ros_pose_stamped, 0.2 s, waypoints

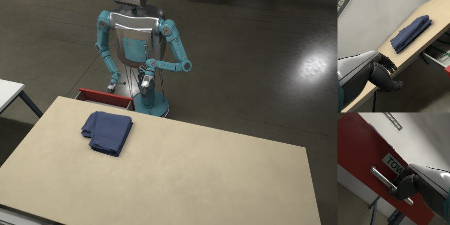R 353 -209 691, 71 0 -71, 71 0 71, 0, tips 15 37 122, 17 50 123, 4 50 123. L 408 154 902, 21 0 -98, -98 0 -21, 40, tips 15 -20 124, 21 -74 125, 4 -74 125. Base. Camera 1312 554 1951, -59 -14 -80, -24 97 1
right_pose: {position: {x: 0.3534, y: -0.2093, z: 0.6912}, orientation: {x: 0.654, y: 0.652, z: 0.270, w: 0.272}}
right_gripper: {position: 0.0000}
right_thumb: {thumb_x: 0.0146, thumb_y: 0.0374, thumb_z: 0.1223}
right_index: {index_x: 0.0172, index_y: 0.0500, index_z: 0.1233}
right_middle: {middle_x: 0.0042, middle_y: 0.0497, middle_z: 0.1227}
left_pose: {position: {x: 0.4078, y: 0.1539, z: 0.9023}, orientation: {x: -0.704, y: 0.702, z: -0.074, w: 0.074}}
left_gripper: {position: 0.0400}
left_thumb: {thumb_x: 0.0152, thumb_y: -0.0195, thumb_z: 0.1241}
left_index: {index_x: 0.0212, index_y: -0.0744, index_z: 0.1254}
left_middle: {middle_x: 0.0044, middle_y: -0.0745, middle_z: 0.1254}
base: {forward: 0.0000, left: 0.0000, turn_left: 0.000}

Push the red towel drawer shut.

right_pose: {position: {x: 0.3765, y: -0.2103, z: 0.6963}, orientation: {x: 0.654, y: 0.650, z: 0.272, w: 0.275}}
right_thumb: {thumb_x: 0.0169, thumb_y: 0.0637, thumb_z: 0.1098}
right_index: {index_x: 0.0192, index_y: 0.0360, index_z: 0.1173}
right_middle: {middle_x: 0.0051, middle_y: 0.0454, middle_z: 0.1198}
left_pose: {position: {x: 0.4077, y: 0.1541, z: 0.9024}, orientation: {x: -0.704, y: 0.702, z: -0.074, w: 0.074}}
left_thumb: {thumb_x: 0.0153, thumb_y: -0.0192, thumb_z: 0.1241}
left_index: {index_x: 0.0211, index_y: -0.0745, index_z: 0.1253}
left_middle: {middle_x: 0.0044, middle_y: -0.0748, middle_z: 0.1254}
base: {forward: 0.0002, left: 0.0001, turn_left: 0.000}
